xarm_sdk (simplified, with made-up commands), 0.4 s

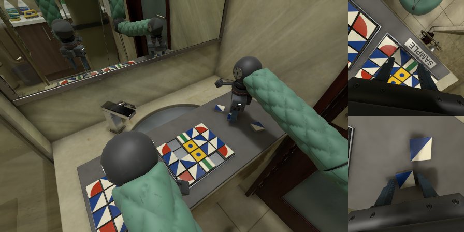R 592 -225 34, -1 0 -100, 64 -77 0, 54. L 469 227 77, 0 0 -100, -51 86 0, 54. Camera 316 236 510, 61 -37 -70, -54 -84 -3
right.set_servo_cartesian([591.7, -225.1, 33.9, -179.8, 0.3, 39.8])
right.set_gripper_position(418)
left.set_servo_cartesian([469.2, 227.4, 76.7, 179.8, -0.1, -149.2])
left.set_gripper_position(418)

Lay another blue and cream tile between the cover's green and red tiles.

right.set_servo_cartesian([591.6, -224.5, 32.7, -179.8, 0.3, 39.8])
right.set_gripper_position(271)
left.set_servo_cartesian([469.1, 227.4, 76.7, 179.9, -0.1, -149.2])
